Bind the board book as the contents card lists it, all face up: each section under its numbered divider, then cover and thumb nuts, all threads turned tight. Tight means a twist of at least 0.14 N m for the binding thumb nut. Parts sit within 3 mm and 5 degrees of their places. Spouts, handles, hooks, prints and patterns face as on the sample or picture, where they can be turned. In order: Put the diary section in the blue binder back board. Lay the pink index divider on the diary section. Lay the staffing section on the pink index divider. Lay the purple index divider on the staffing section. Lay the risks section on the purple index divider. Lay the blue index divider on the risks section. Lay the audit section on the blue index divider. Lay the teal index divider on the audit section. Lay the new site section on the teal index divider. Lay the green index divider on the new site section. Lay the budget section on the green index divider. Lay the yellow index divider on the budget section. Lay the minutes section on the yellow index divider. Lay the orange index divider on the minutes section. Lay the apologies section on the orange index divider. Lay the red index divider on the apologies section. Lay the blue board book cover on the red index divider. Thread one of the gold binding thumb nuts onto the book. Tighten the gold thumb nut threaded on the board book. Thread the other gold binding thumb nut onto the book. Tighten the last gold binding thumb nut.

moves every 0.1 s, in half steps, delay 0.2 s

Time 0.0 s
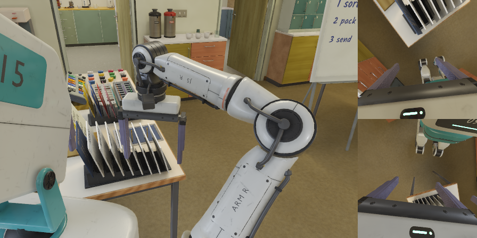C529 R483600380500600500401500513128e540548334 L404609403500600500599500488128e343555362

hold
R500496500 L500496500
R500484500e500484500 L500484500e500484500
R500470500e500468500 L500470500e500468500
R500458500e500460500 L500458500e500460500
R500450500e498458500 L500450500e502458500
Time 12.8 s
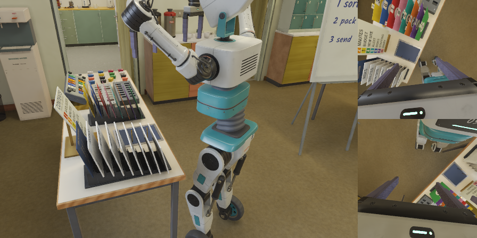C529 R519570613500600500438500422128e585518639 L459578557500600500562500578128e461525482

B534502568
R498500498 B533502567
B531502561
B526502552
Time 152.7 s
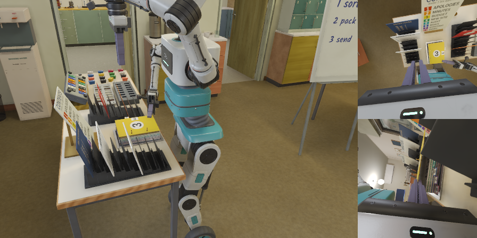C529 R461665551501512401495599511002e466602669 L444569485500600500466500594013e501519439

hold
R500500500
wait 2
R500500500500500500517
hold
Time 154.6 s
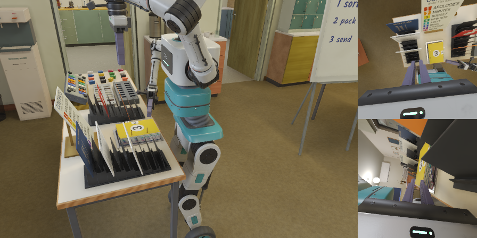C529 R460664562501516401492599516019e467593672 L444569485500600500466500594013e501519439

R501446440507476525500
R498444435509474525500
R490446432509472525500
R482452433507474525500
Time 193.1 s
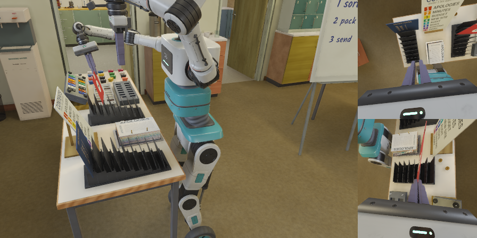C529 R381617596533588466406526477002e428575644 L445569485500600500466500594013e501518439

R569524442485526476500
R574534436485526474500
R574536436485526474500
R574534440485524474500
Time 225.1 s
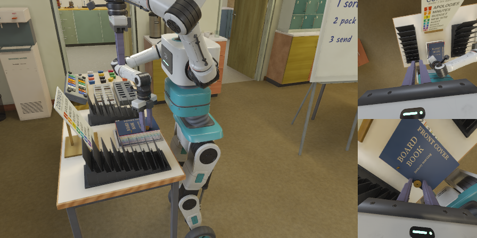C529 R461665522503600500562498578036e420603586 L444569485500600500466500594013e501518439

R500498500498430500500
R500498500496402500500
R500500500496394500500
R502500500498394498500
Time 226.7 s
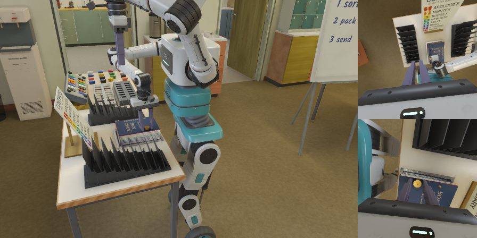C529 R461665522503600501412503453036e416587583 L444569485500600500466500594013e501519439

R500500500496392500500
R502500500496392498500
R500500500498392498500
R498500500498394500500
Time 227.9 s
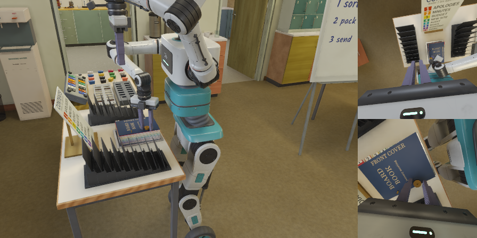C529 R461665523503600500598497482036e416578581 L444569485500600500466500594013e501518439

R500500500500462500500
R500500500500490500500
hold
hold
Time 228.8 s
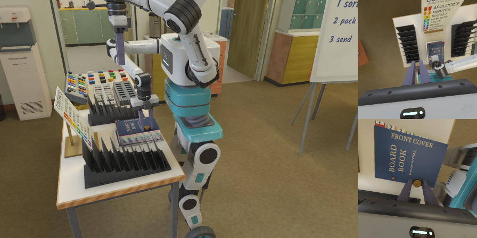C529 R461665523503600501592497540025e416577580 L444569485500600500466500594013e501518439

hold
R500500500500524500500
R500500500502568500500
R500500500504598500500
R500500500504606500500
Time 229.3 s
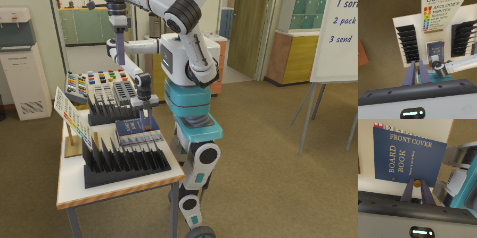C529 R461665523503600500594497533024e416577581 L444569485500600500466500594013e501518439

R500500500504608498500
R500500500504608498500
R500500500504606500500e500506500
R500500500504608500500
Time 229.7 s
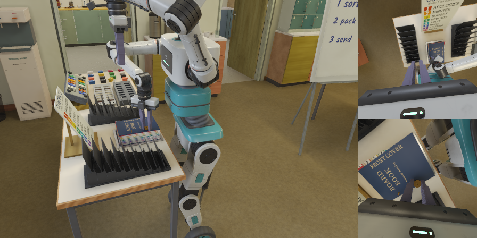C529 R461665523503600500594497466024e416580581 L444569485500600500466500594013e501518439

R500500500504608500500
R500500500504608500500
R500500500504606500500
R500500500506606501500
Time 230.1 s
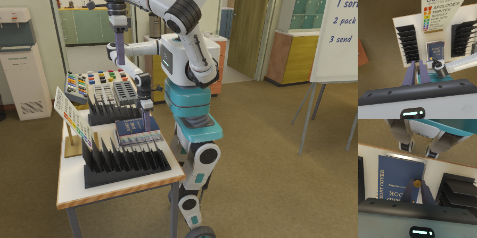C529 R461665522503600500529499404024e416582582 L444569485500600500466500594013e501519439

R500500500506608501500
R500500500504608500500
R500500500504608498500
R500500500504608498500
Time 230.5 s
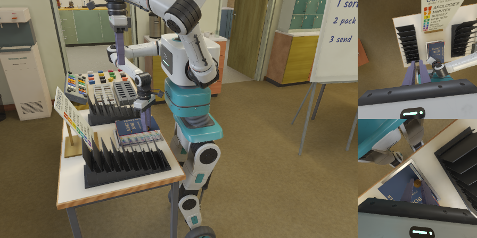C529 R461665522503600500449502414024e416585582 L444569485500600500466500594013e501519439

R500500500506608499500e502512500
R500500502506608499500
R500500502504606500500
R500500502504606500500
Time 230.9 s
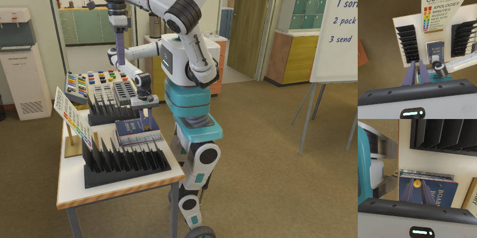C529 R461665522503600500405503470024e416588583 L444569485500600500466500594013e501518439

R500500502504608498500
R500500500504608500500
R500500500506608501500
R502500500504608500500
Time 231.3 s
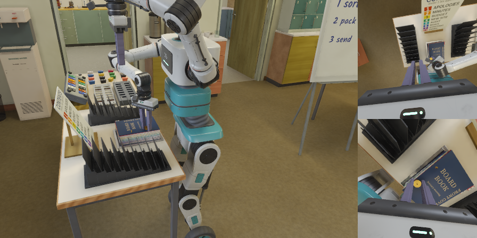C529 R461665522503600500413503549024e417593585 L444569485500600500466500594013e501518439

R500500500504606500500e504516500
R500500500504606500500
R500500500506608501500
R500500500506608501500
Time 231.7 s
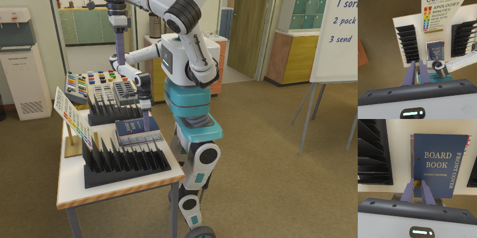C529 R461665523503600500487500599024e418597586 L444569485500600500466500594013e501519439

R502500500504582500500
R502500500502538498500
R502500500502510498500
hold
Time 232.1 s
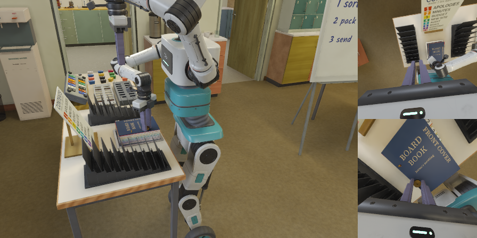C529 R461665523503600500559499581024e419602586 L444569485500600500466500594013e501519439

hold
R500500500502500498512
hold
hold
hold
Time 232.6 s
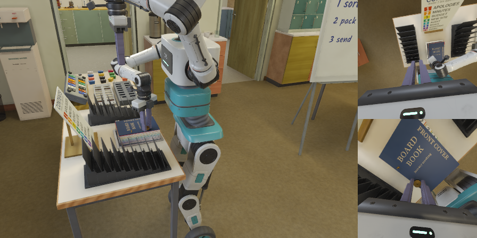C529 R461665523503600500562498578024e419602586 L444569485500600500466500594013e501519439

hold
hold
hold
hold
R500500500498474500500
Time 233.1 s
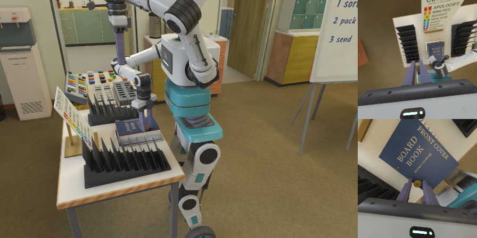C529 R461665522504600501562497578036e419602586 L444569485500600500466500594013e501519439

R500500500498430500500
R500500500498402500500
R502500500496394500500
R500500500496394500500
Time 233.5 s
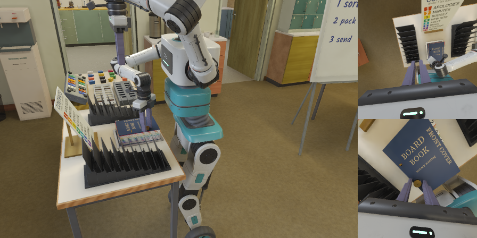C529 R461665523503600501541498591036e419601586 L444569485500600500466500594013e501519439

R500500502496394500500
R500500500496392498500
R500500500496392498500e494472497
R498500500496392500500
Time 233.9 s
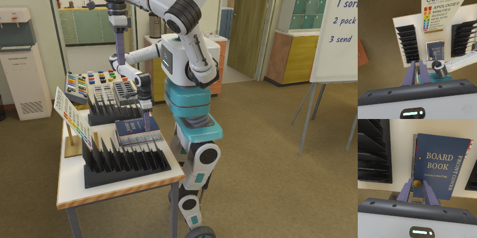C529 R461665522503600501471500596036e418596585 L444569485500600500466500594013e501519439

R500500500496392500500
R502500500496394500500
R500500500496394500500
R500500500496392498500
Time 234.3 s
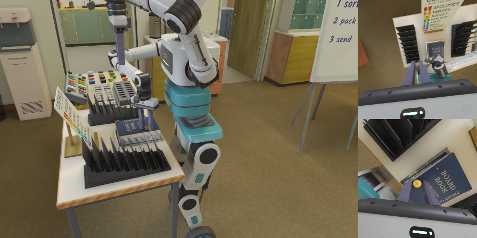C529 R461665523503600501410502543036e417591584 L444569485500600500466500594013e501518439

R500500500496392498500
R500500500496392500500
R500500500496392500500
R500498500496392500500
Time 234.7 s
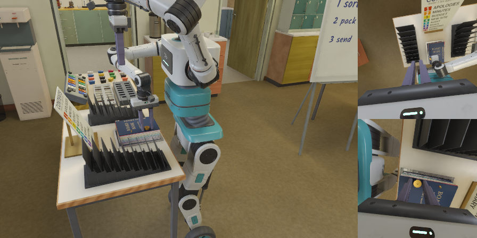C529 R461665523503600501412503453036e416587583 L444569485500600500466500594013e501518439

R500500500496394500500
R500500500498394500500
R500500500498392500500
R500500500496392498500
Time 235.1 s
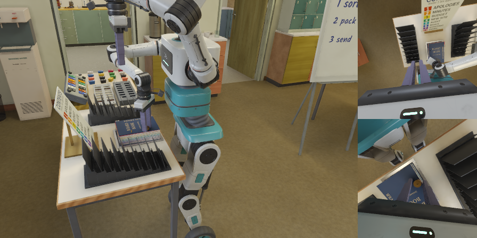C529 R461665523503600500475501403036e416584582 L444569485500600500466500594013e501518439

R500500500496392498500
R500500500496392500500
R500500500496394500500
R500500500496394500500
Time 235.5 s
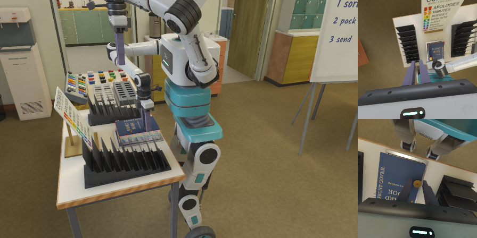C529 R461665523504600501545499411036e416581582 L444569485500600500466500594013e501518439

R500500500496392500500
R500500500496392500500e501482492
R500500500496392500500
R500500500498418500500
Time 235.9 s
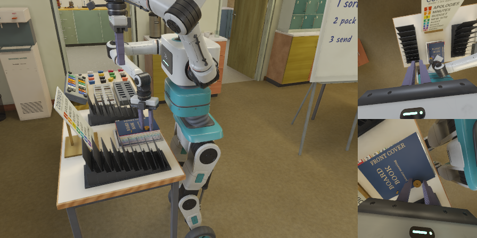C529 R461665523504600500596497473036e416579581 L444569485500600500466500594013e501518439

R500500500500462500500
R500500500500490500500
hold
hold
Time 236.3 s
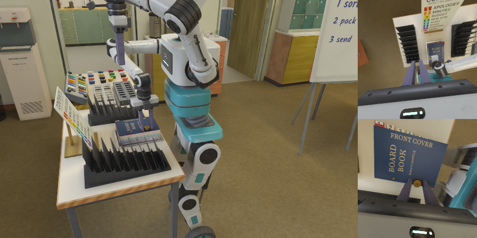C529 R461665523504600501592496539036e416576580 L444569485500600500466500594013e501519439

R500500500500502500464
hold
hold
hold
hold
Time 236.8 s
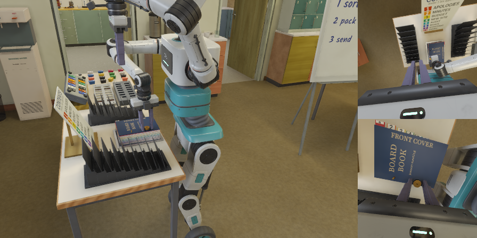C529 R461665523504600501591496540036e416576580 L444569485500600500466500594013e501519439

hold
R500500500500524500500
R500500500502568500500
R500500500504598500500
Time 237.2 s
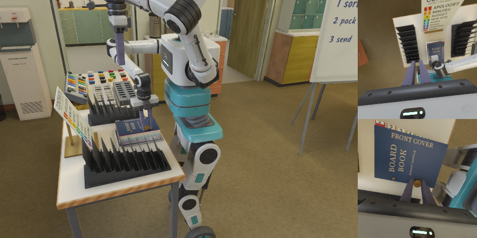C529 R461665523503600501592496538026e416576580 L444569485500600500466500594013e501519439

R500500500504606500500
R500500500504608500500
R500500500504608500500
R500500500504608500500
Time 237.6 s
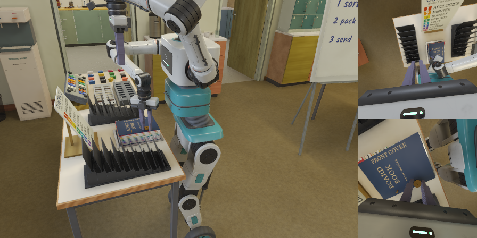C529 R461665523503600501594497466026e416578581 L444569485500600500466500594013e501519439

R500500500504608500500
R500500500504608500500
R500500500504606500500
R500500500504606500500
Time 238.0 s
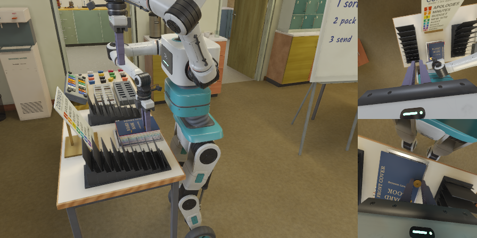C529 R461665523503600501548499412026e416581582 L444569485500600500466500594013e501519439

R500500500504608500500
R500500500504608500500
R500500500506608501500e502508496
R500500500506608501500
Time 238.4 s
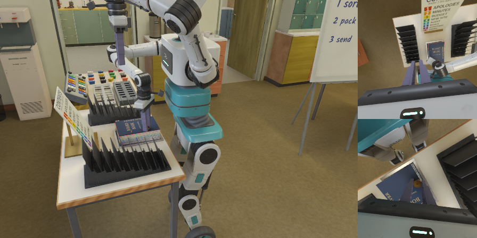C529 R461665523503600500468501405026e416584583 L444569485500600500466500594013e501519439

R500500500504608500500
R500500500504608500500
R500500500504608498500
R500500500504608498500
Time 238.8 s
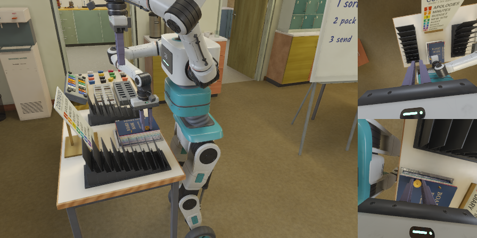C529 R461665522503600500405503469026e416587583 L444569485500600500466500594013e501518439

R500500500504608500500
R500500500504608500500
R500500500504608500500
R500500500504606500500
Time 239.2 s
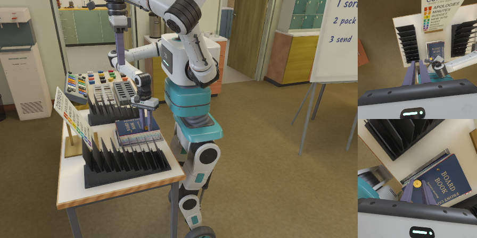C529 R461665523503600501408502540026e417591584 L444569485500600500466500594013e501518439

R500500500504606500500e502514504
R500500500504608500500
R500500500504608500500
R500500500504608500500
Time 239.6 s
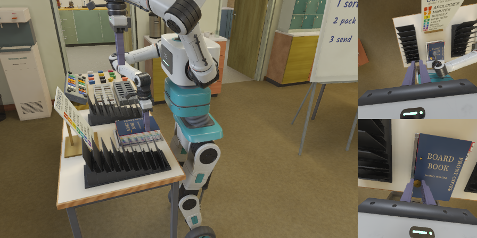C529 R461665523504600501477500597024e418596585 L444569485500600500466500594013e501518439

R500500500506608501500
R500500500506582501500
R500500500504538500500
hold
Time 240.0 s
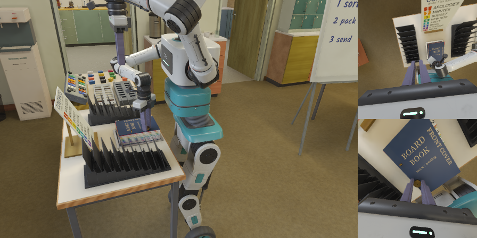C529 R461665523503600500555498584024e419601586 L444569485500600500466500594013e501519439

hold
R500500500500500498512
hold
hold
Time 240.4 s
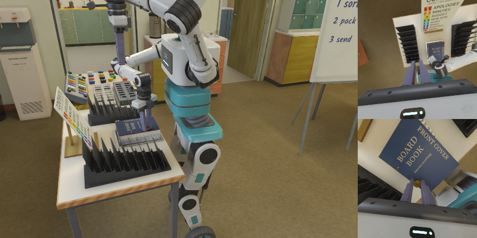C529 R461665523503600500562498578024e419602586 L444569485500600500466500594013e501519439

hold
hold
hold
R502500500500492500500
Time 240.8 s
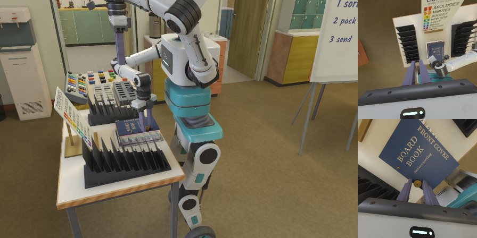C529 R461665522504600500562498578036e419602586 L444569485500600500466500594013e501519439

R502500500500454500500
R500500500498414500500
R500500500496396500500
R500500500496392500500
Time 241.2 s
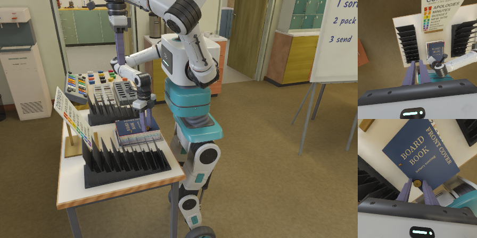C529 R461665523504600501549497587036e419601585 L444569485500600500466500594013e501519439

R500500500496392500500
R500500500496394498500
R500500500496394498500
R498500500496392500500
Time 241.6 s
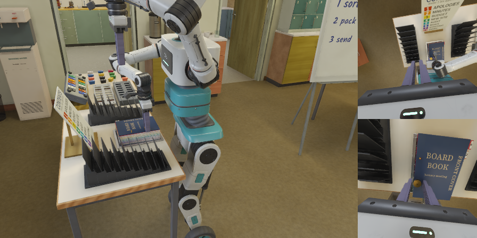C529 R461665522503600501471500596036e418596585 L444569485500600500466500594013e501519439

R500500500496392500500e497474494
R502500500496392500500
R500500500496392498500
R500500500496394498500
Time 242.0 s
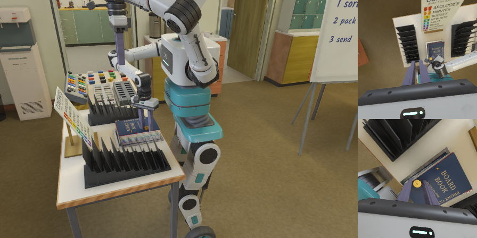C529 R461665522503600501406503534036e417591584 L444569485500600500466500594013e501518439

R500500500496394500500
R500500500496392500500
R500500500496392498500
R500500500496392500500
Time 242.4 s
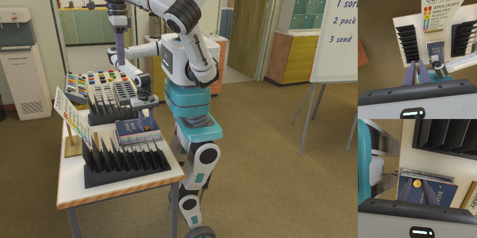C529 R461665523503600501412503453036e416587583 L444569485500600500466500594013e501518439

R500500500496394500500
R500500500496394500500
R500498500496392500500
R500498500498392500500
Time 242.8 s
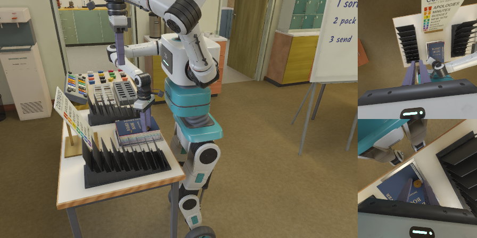C529 R461665523503600500465502406036e416584582 L444569485500600500466500594013e501518439

R500500500498392500500
R500500500496392500500
R500500500496394498500
R500500500496394498500
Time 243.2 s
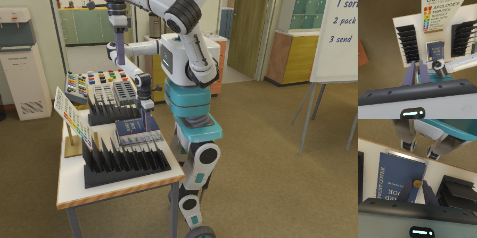C529 R461665522503600501554499416036e416581581 L444569485500600500466500594013e501518439

R500500500496392500500
R500500500496392500500
R500500500496392500500
R498500500496400500500
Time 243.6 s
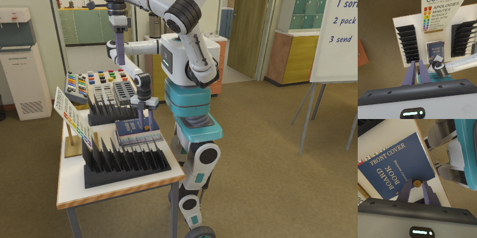C529 R461665523504600501598496483036e416579581 L444569485500600500466500594013e501518439

R500500500498438500500
hold
hold
hold
